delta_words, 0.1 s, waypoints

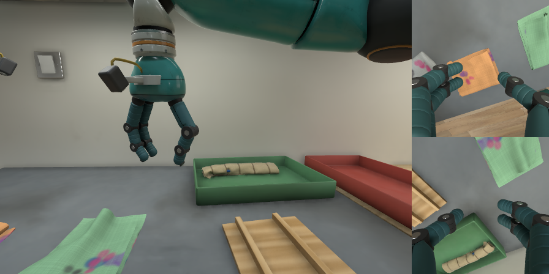R -73 76 278, 0 99 11, -91 -5 41, 47, tips 0 -32 146, 12 31 147, -12 32 147. L -363 55 250, 0 99 12, 91 5 -42, 48, tips 0 33 145, 12 -32 147, -12 -32 147. Base. Head 0 10. Camera 223, 0 17 98, 100 0 0

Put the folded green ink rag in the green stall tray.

R left 21 down 15 near 21 cw 13 tipleft 1 close 4t500501500i500498500m500498500 L left 25 down 2 near 14 cw 12 tipleft 2 close 2t500499500i500501500m500501500 B500500500 E500500
